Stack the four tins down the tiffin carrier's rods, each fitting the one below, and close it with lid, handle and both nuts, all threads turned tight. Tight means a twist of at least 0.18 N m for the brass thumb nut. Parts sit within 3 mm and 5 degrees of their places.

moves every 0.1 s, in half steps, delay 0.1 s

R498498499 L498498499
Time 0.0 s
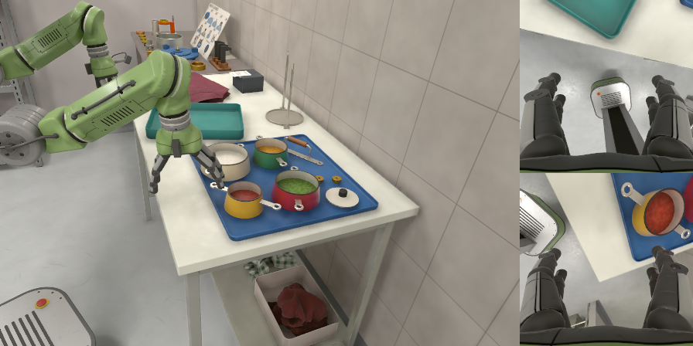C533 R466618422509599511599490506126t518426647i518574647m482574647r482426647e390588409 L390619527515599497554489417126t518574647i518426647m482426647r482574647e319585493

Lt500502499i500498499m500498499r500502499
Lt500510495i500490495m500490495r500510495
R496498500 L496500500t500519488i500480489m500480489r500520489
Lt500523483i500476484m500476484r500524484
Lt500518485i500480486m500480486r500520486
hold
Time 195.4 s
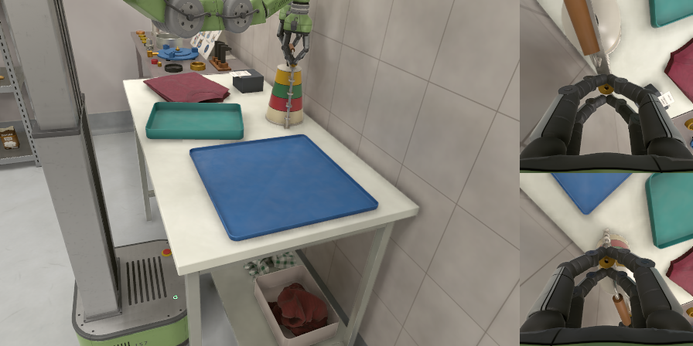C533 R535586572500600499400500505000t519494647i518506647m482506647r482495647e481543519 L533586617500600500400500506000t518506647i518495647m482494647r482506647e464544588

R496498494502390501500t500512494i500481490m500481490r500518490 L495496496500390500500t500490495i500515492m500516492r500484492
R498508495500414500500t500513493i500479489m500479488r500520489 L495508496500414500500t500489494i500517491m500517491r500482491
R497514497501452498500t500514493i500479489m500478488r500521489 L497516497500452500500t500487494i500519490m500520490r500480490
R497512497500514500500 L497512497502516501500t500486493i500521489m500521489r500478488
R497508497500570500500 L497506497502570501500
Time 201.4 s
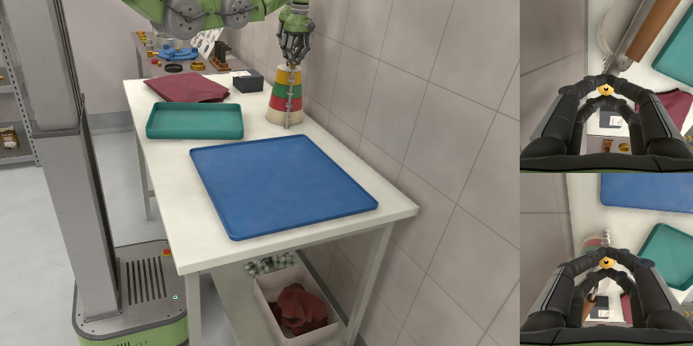C533 R535587572500600500415500448000t519495646i518505646m482506647r482495646e480541519 L533587617500600500414500448000t518504646i518497646m482495647r482505647e465548589

R497508497500570500500 L495506496500570500500
R497506497500600500500r500519490 L496506499502600501500
R497506497500606500500i500482490 L497506497500606500500
R497506497500606500500 L497506497499606502500
R497504497500600500500 L495504496499600502500m500518490
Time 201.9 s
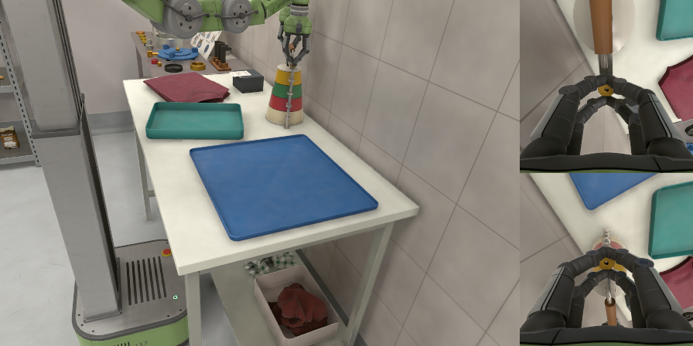C533 R535588572500600500402500521000t519496646i518503646m482504646r482497646e481545519 L533588617500600500402500522000t518504646i518497646m482497646r482504646e464547589

R497504497500566500500 L495504496500566500500
R497506497499528502500 L495504496500528500500
R497504497
hold
R497504497500500500500t499513494 L497504497500498500500t500489494r500481490
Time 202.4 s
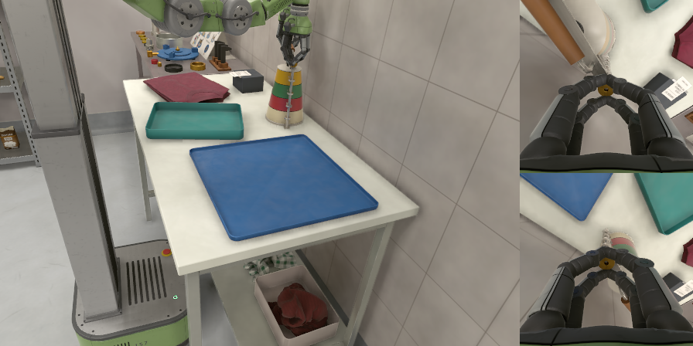C533 R535588572500600500412500548000t519496646i518503645m482504646r482497646e481545519 L533588617500600500413500549000t518504646i518496646m482497646r482504646e464547588

R497496497500486500500t499508496i500488494m500486493r500512494 L497496497500486500500t500493496i500513493m500512493r500487493
R498488495500466500500t499500501i500501501m500500501r500499501 L497488497499466502500t500500501i500500501m500499501r500500501
R498488495500432500500t500503499i500495498m500493497r500506498 L496488499499434502500t500497499i500506497m500507497r500494497
R498490495500404500500t500508496i500488494m500486493r500513494 L495490496500404500500t500492496i500512494m500514493r500487493
R495496496500388500500t500508496i500488495m500487494r500512495 L493494495503388499500t500487493i500519489m500520489r500480489
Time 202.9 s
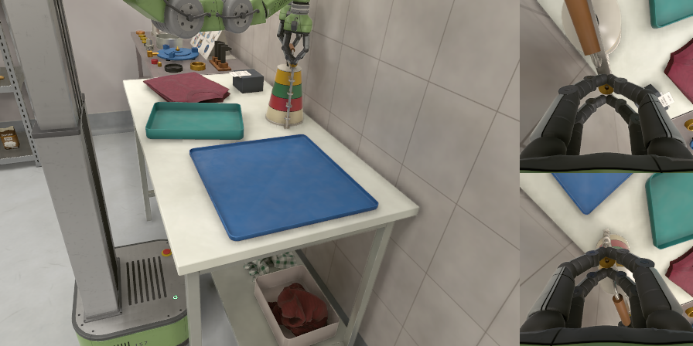C533 R535586572500600500401500515000t518495647i518505646m482505647r482495647e481544519 L533587618500600499401500516000t518506647i518496647m482495647r482506647e465546589

R495500496500390500500t500510495i500486493m500485492r500514493 L493498495500390500500t500486493i500520489m500522488r500479489
R495508496502414501500t500512494i500483491m500482490r500517491 L495508496500416500500
R497514497503452499500r500518491 L496514499500452500500m500521489r500479489e504516501
R500512496501516498500i500482491m500481490 L497512497500514500500
R498510495500570500500t500513493i500481490m500480489r500519490 L497506497500570500500
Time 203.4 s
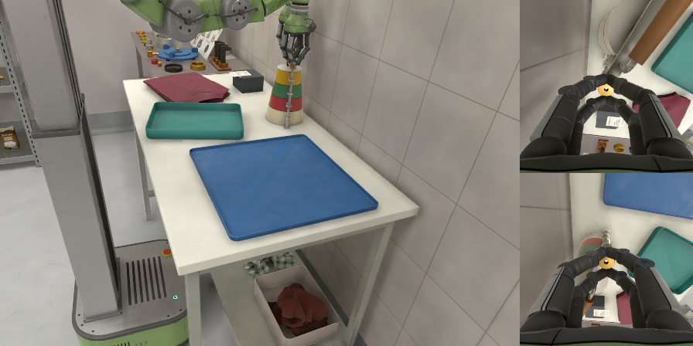C533 R535588571501600500412501453000t519494647i518505646m482506647r482495647e480543519 L533588617500600500412500453000t518505646i518495646m482497646r482504646e465550589

R499508497499598502500 L496504499500600500500
R499508497499606502500i500481490 L496506499500606500500
R497506497499608502500t500514493i500479489m500478488r500521489 L497504497502606501500
R498504495500598500500i500480489r500520489 L497504497501596503500t500487493
R498498495500550500500t500509495i500486492m500485491r500514492 L497496497499550502500t500491495i500514493m500513493r500487493
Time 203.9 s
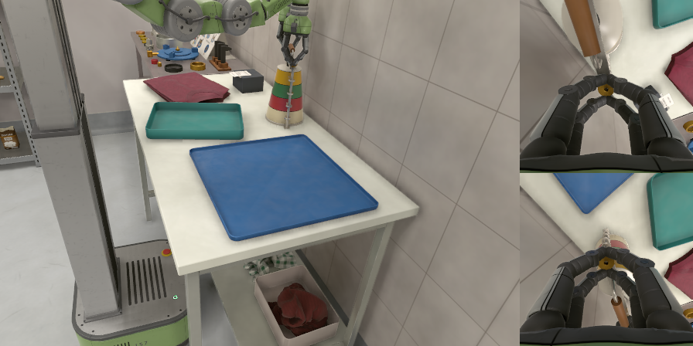C533 R535588571500600500405500530000t519495647i518505646m482506647r482495647e481546519 L533588617500600500405500531000t518506646i518495646m482497646r482504646e465549589

R498490495499492502500t499500500i500499500m500498499r500501500 L496488499500492500500t500498500i500501500m500499500r500500501
R497490497499438502500t500505498i500492497m500490496r500508497 L494488498500438500500t500495498i500507497m500506497r500493497
R497490497500404500500t500510495i500485493m500483492r500515493 L495490496500404500500t500490495i500515493m500514493r500485493
R496496494501388498500t500514493i500480490m500478489r500521489 L495494496500388500500t500485492i500521488m500521489r500478488
R496498494501390498500t500515493i500480489m500478488 L495498496500390500500r500479488
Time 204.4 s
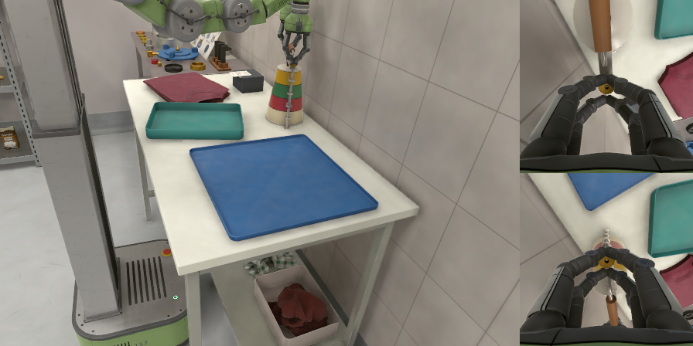C533 R535586572500600500400500495000t519494647i518505647m482506647r482495647e481544519 L533586617500600500400500496000t518506646i518495647m482495646r482505647e465548589

R497508497500416500500t500514493r500521489 L495506496500416500500
R497514497500452500500 L495514496500452500500
R497512497500514500500 L495510496500514500500
R498510495500570500500 L495508496500570500500
R500510496500598500500 L495508496502598501500
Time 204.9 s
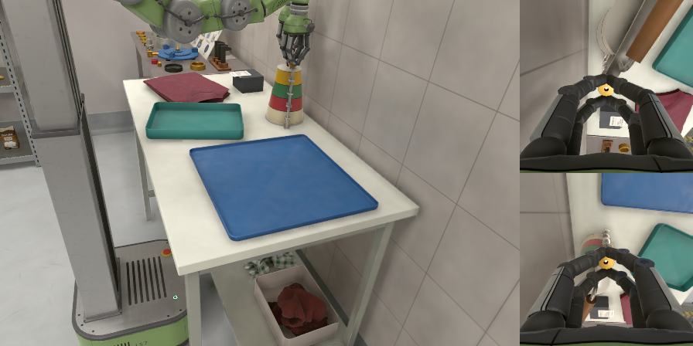C533 R534587571500600500409500459000t519494647i518505646m482505647r482495647e480543519 L533588617500600500408500460000t518505646i518495646m482495646r482505647e465550589

R500508496499606502500 L497506497502606501500
R497508497499608502500 L497506497499608502500
R498506495500598500500r500520489 L496504499499598502500t500487493i500520489
R498498495500548500500t500509495i500487493m500485492r500514492 L494496498500548500500t500492496i500514493m500514493r500485492
R498492495499492502500t500502500i500499500m500499499r500501500 L495490496500492500500t500499501i500501500m500501500r500499500
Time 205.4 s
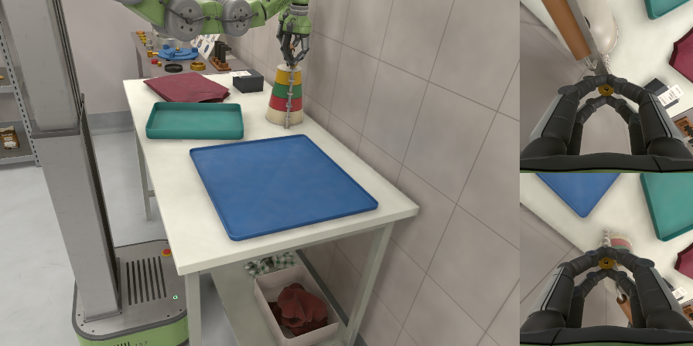C533 R535587571500600500409500542000t519494647i518505646m482506647r482495647e481546519 L533587617500600500410500543000t518505646i518495647m482495647r482505647e465548589

R497490497499440502500t500505498i500493497m500491496r500508497 L497490497500438500500t500497499i500507497m500507497r500492497
R497492497500406500500t500510495i500485493m500483492r500515493 L495490496500404500500t500492496i500513494m500513494r500486493
R496496494501388498500t500513493i500480490m500479489r500520490 L493494495500388500500r500486493
R496498494501388498500t500514492i500479488m500478488r500521488 L493496495500390500500t500490495i500516492m500516492r500484492
R498508495500414500500t500514493i500480489 L495506496500416500500t500489495i500517491m500518491r500482491
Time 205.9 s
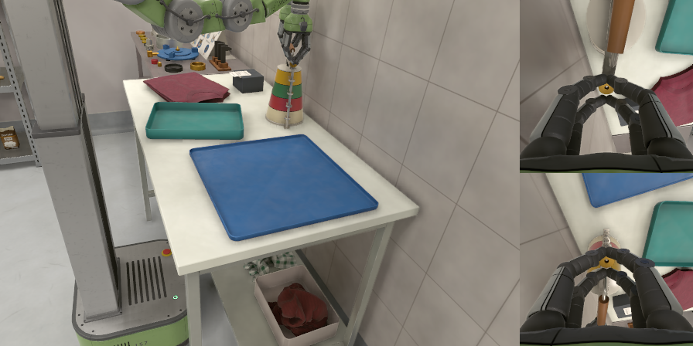C533 R535586571500600500403500475000t519495646i518505647m482506647r482495647e481543519 L533586617500600500403500475000t518506646i518495647m482494647r482506647e465549589

R497514497500452500500 L495514496500452500500t500487494i500519490m500520490r500480490
R497512497500516500500i500480489 L496512499500514500500t500486493i500521489m500521489r500478488
R497508497500570500500 L495508496500570500500
R500506496500598500500r500520489 L495506496502600501500
R500506496500606500500 L497506497502606501500
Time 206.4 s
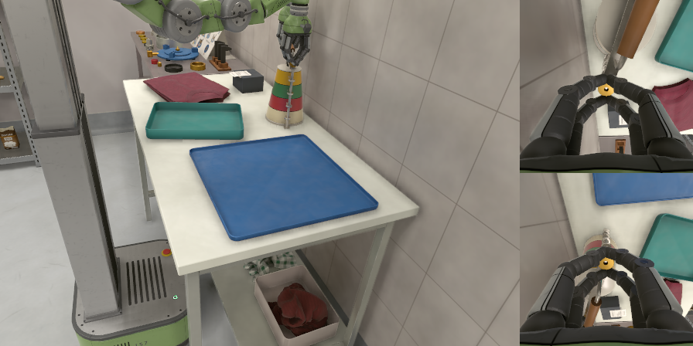C533 R535588571500600500401500485000t519496646i518503645m482506647r482496646e481544519 L533588617501600500401501486000t518505646i518495646m482495647r482505647e465550589

R500506496500608500500 L496506499499606502500
R500504496499598502500t499512494i500483491 L494506498499596502500
R500496496499550502500t499508496i500489494m500485492r500514493 L496498499499550502500t500491495i500514492m500514492r500485492
R500488496500492500500t499499500i500502501m500498499r500501500 L497490497500492500500t500499500i500501500m500501500r500499499
R498488495500438500500t500504498i500495498m500491496r500507497 L495490496500438500500t500496498i500507497m500508497r500491496
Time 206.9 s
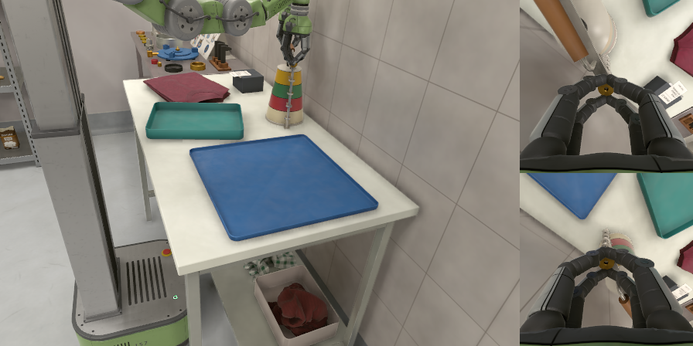C533 R535587571500600500409500541000t519496646i518503645m482506647r482496646e481546519 L533587617500600500409500542000t518506646i518495646m482495646r482506647e465548589

R495492496500404500500t500510496i500487494m500483492r500515493 L495490496500404500500t500491496i500514494m500514494r500485493
R495496496500388500500t500513494i500482491m500480490r500519490 L495494496500390500500t500488494i500518491m500518491r500481491
R495498496500390500500t500514493i500481490m500479489r500521489 L495496496500390500500t500487494i500519490m500519490r500480490
R498508495500414500500m500479489 L493506495500414500500t500486493i500520489m500521489r500478489
R497516497500452500500 L495514496502452501500
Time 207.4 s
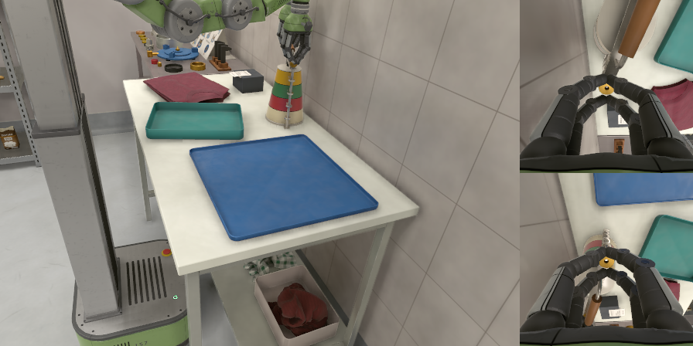C533 R535586571500600499409499458000t518495647i518505646m482506647r482495647e481542519 L533586617500600500409500459000t518506646i518495647m482495647r482505647e465549589

R497512497501514498500 L495512496502514501500
R498508495500570500500 L495508496500570500500
R498508495500600500500 L496506499500600500500r500479488
R499506497500606500500 L496506499499606502500
R497506497500606500500 L494504498499606502500
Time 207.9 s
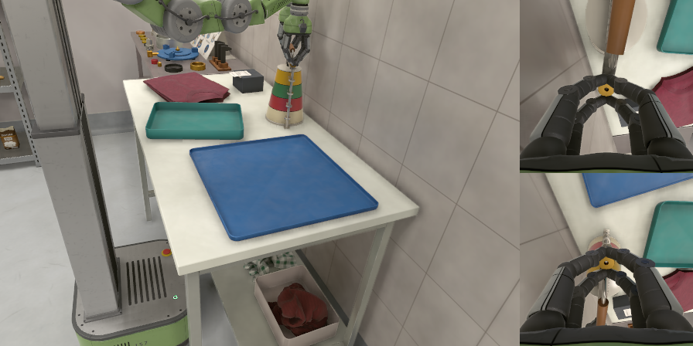C533 R535588572501600500400501503000t519495647i518505646m482505647r482496646e481545519 L533588617500600500400500504000t518504646i518497646m482495647r482505647e465550589

R498504495499598502500r500519490 L494502498500598500500m500520489r500479489
R498496495499550502500t500509495i500487493m500486493r500512493 L497494497500550500500t500493496i500512493m500514492r500485492
R498490495500492500500t500501500i500500501m500499500r500499500 L497488497500492500500t500500501i500499501m500501500r500499500
R497490497500438500500t500505498i500493497m500492497r500507497 L497486497500438500500t500497499i500506498m500508497r500492497
R497490497502404501500t500511495i500485493m500484492r500516493 L495490496500404500500t500491496i500513494m500516493r500484492
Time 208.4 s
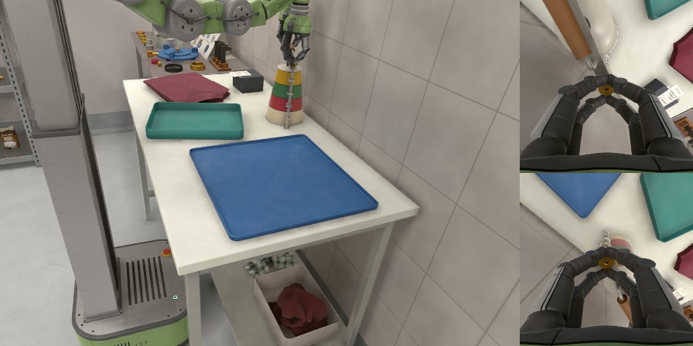C533 R535587572500600499403500524000t519494647i518506647m482506647r482494647e481545519 L533587618500600500403500525000t518506647i518495647m482494647r482506648e465549589

R496494494502388501500t500514493i500481490m500480489r500520490 L493494495500388500500t500488494i500517491m500519490r500480490
R496500494500390500500t500514493i500481490m500479489r500521489 L493498495500390500500t500487493i500518490m500520489r500480489
R498508495501416498500m500480489r500520489e497482497 L495506496500414500500i500519490r500480489
R497514497501452498500e499494497 L495514496500452500500r500479489e501504503
R497512497500514500500e506510502 L494510498500514500500t500486493i500520489m500521489r500478488
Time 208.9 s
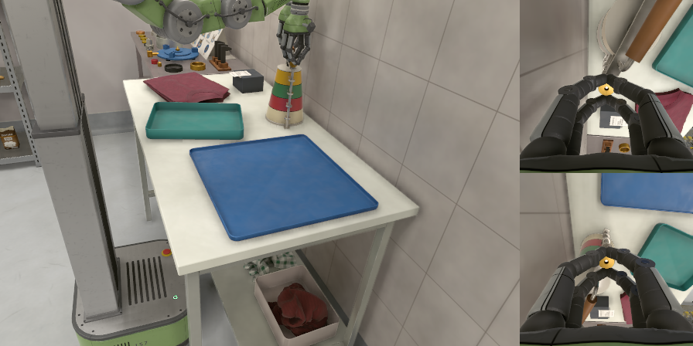C533 R535587571500600500415500448000t519495647i518505646m482505647r482495647e480541518 L533588617500600500414500448000t518504646i518497646m482496646r482504646e465551589

R497510497499570502500i500481490m500479489r500520489e507518505 L495506496502570501500r500480489
R498510495500600500500t500514493i500481490r500521489e506518502 L497506497502600501500e499498497
R498508495500606500500e504518501 L497504497500606500500e501502498
R497508497499606502500 L494504498499606502500
R497508497499600502500 L496504499499600502500
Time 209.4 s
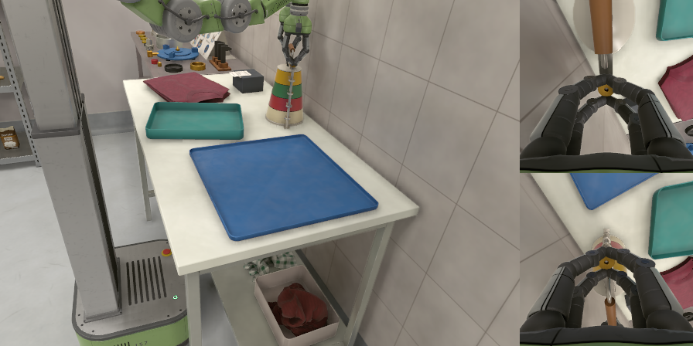C533 R535588571501600500401500512000t519495647i518505646m482505647r482495647e480544519 L533588617501600500401501513000t518504646i518496646m482497646r482504646e465550589

R498508495499566502500 L497504497500566500500
R497508497500528500500 L495504496500528500500
R497508497
hold
R497506497499500502500r500520489 L497502497499498502500t500488494m500518490
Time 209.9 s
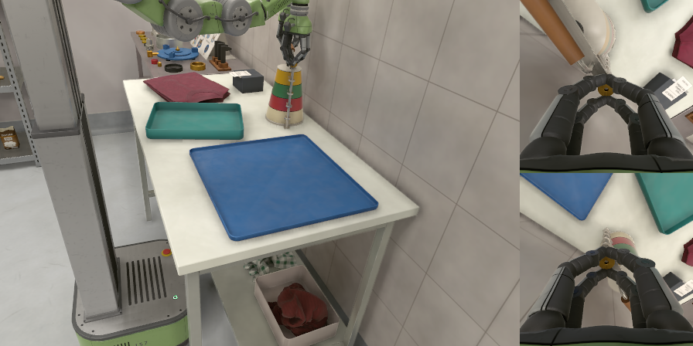C533 R535588571500600501412500548000t519495647i518505646m482506647r482495647e481546519 L533588617500600500413500549000t519504646i518496646m482497646r482504646e465550589

R497498497499486502500t500509495i500487493m500485492r500514493 L495494496499486502500t500493496i500513493m500512493r500487493
R497492497500466500500t499500500i500500501m500498499r500501500 L495488496500466500500t500502501i500499501m500500501r500499500
R497490497500434500500t500505498i500493497m500491496r500508497 L495488496500432500500t500496498i500507497m500507497r500492497
R495492496500404500500t500511495i500485493m500483492r500516492 L495492496500404500500t500491496i500513494m500514494r500486494
R495496496500388500500t500515492i500479488m500478488r500522488 L494494498500388500500t500488494i500517491m500517491r500483491
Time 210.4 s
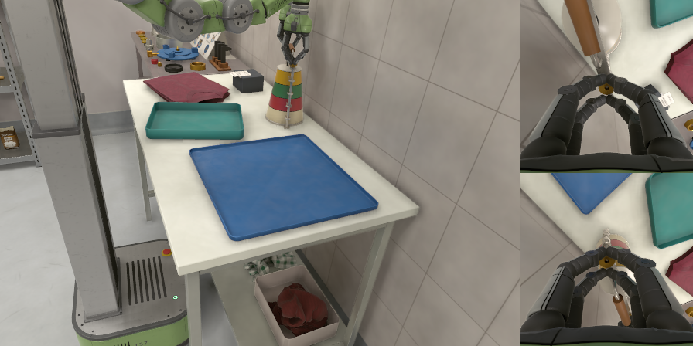C533 R535586572500600500400500505000t519495647i518506647m482506647r482495647e481543519 L533587617500600500400500506000t519506647i518494647m482495647r482505647e465549589

R496500494500390500500t500514493i500480490r500521489 L494496498500390500500t500488494i500518491m500519490r500481490
R498506495500414500500t500514493i500480490r500521489 L493506495500416500500t500487493i500519490m500520489r500480489
R498514495501452498500 L495514496500452500500t500486493i500520489m500521488r500479488
R497512497501514498500 L495512496500514500500
R497510497500570500500i500480489 L495506496502570501500
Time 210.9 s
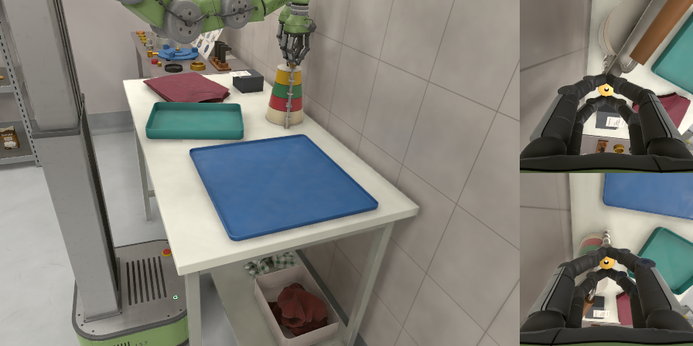C533 R535587571501600500412501452000t519495646i518506646m482505647r482495647e480542519 L533588617500600500412500453000t519504646i518496646m482495647r482505647e465551589

R499508497499600502500 L495504496502600501500
R497508497499606502500 L495504496500606500500
R498508495500606500500 L494504498499606502500
R497506497500598500500r500520489 L494502498499596502500t500489494
R497498497500550500500t499509495i500486493m500485492r500514492 L495494496500550500500t500493496i500514493m500514492r500485492
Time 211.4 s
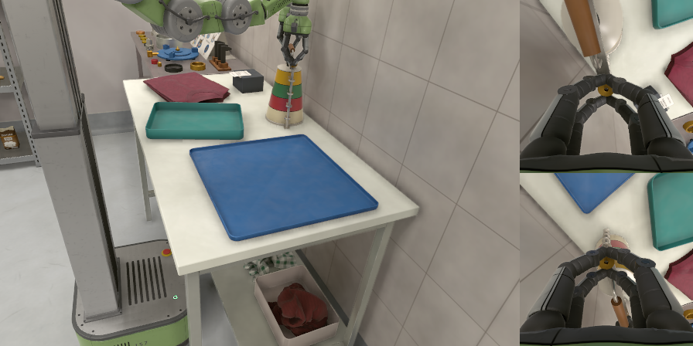C533 R535588572500600500407500537000t519495646i518506646m482505647r482495647e481545519 L533588617500600500408500538000t519503646i518495646m482495647r482505647e465550589

R497490497499492502500t499501500i500498500m500499500r500501500 L497488497500492500500t500502501i500501500m500501500r500498499
R497490497499438502500t500505498i500493497m500492496r500508497 L497488497500438500500t500496498i500508497m500509496r500491496
R498492495500404500500t500510495i500485493m500484492r500516492 L495490496500404500500t500490495i500514493m500515492r500484492
R496496494503388499500t500513493i500481490m500480490r500520490 L493494495500388500500t500486493i500520489m500521489r500479489
R496498494502390501500t500514492i500480489m500478488r500521488 L493496495500390500500i500520489m500521489r500478488
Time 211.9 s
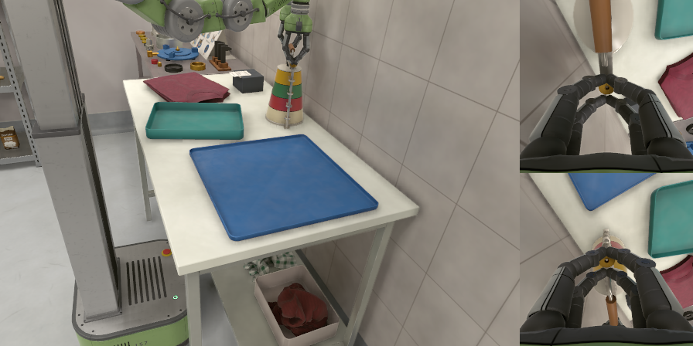C533 R535586572500600500401500484000t519495646i518506647m482506647r482495647e480542519 L533587617500600500401500485000t519505646i518494647m482495647r482505647e465550589

R495508496500416500500t500514493i500480489 L493506495500414500500m500521489
R497514497500452500500m500479489r500521489 L494512498500452500500
R497512497500514500500 L494512498500514500500
R498508495500570500500 L495506496500570500500
R499506497500600500500 L497506497500600500500
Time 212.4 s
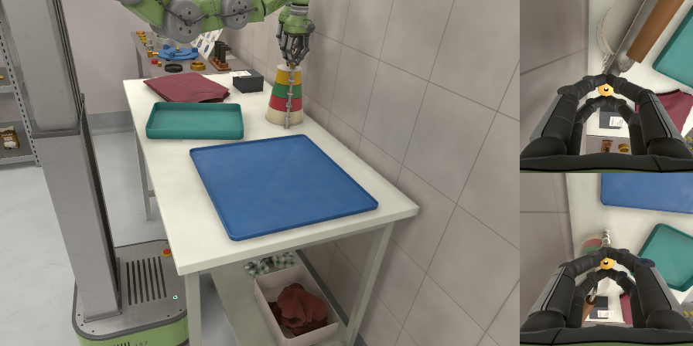C533 R534588571500600500406500467000t519497646i518504646m482505647r482495647e480542519 L533588617500600500405500467000t519505646i518494646m482495646r482505647e465551589

R499506497500606500500 L497506497500606500500
R499506497500606500500 L495504496502606501500
R497504497500598500500t499512494i500483491r500520489 L495502496502596501500r500479489
R498496495499550502500t499507496i500489494m500485492r500514493 L497496497499550502500t499492496i500514493m500514493r500485492
R498488495499492502500t499499501i500500502m500498500r500501500 L497488497499492502500t499499501i500502500m500501500r500499500
